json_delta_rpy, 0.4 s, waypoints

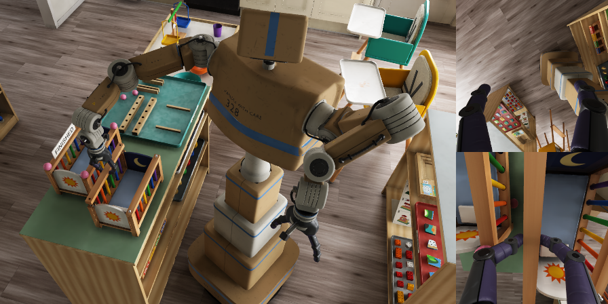R 448 -410 189, -5 -3 -100, -48 88 0, 17, tips 0 -18 145, 0 16 146. L 325 374 455, 0 0 -100, 0 -100 0, 126, tips 0 75 146, 0 -74 147. Base. Camera 861 561 1439, -50 -42 -76, -67 74 4

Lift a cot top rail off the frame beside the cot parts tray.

{"right": {"position": {"x": 0.5, "y": -0.1, "z": 5.9}, "rotation": {"roll": -1.1, "pitch": 2.0, "yaw": 0.0}, "grip": 0.02, "thumb": {"thumb_x": 0.0, "thumb_y": 22.5, "thumb_z": -10.6}, "index": {"index_x": 0.0, "index_y": -29.9, "index_z": -15.7}}, "left": {"position": {"x": 0.1, "y": 0.1, "z": 0.0}}}
